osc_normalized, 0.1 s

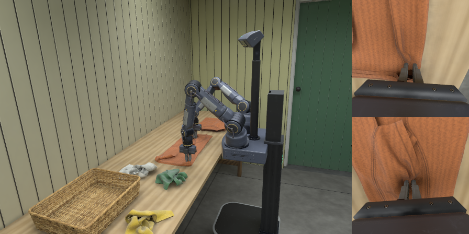R 494 -235 818, 0 0 -100, 100 1 0, 8. L 378 224 817, 0 0 -100, -100 -1 0, 12. Base. Camera -236 1719 1612, 40 -87 -28, -91 -41 -5

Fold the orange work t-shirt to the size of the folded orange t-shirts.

[-0.011, 0.002, -0.001, 0.000, 0.000, 0.000, 0.86, -0.006, 0.000, -0.001, -0.002, 0.004, 0.000, 0.90, 0.000, 0.000, 0.000]
